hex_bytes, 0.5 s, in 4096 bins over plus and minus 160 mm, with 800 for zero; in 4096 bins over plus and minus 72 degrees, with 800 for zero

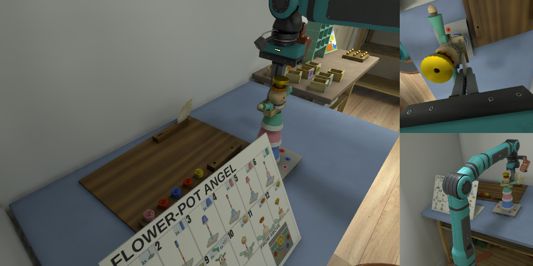R 226 321 701, 1 100 1, -72 0 69, 4. Base. Camera 586, 0 58 81, 100 -1 0

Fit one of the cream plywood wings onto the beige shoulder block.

8017FD8088048027FFD3B800800800
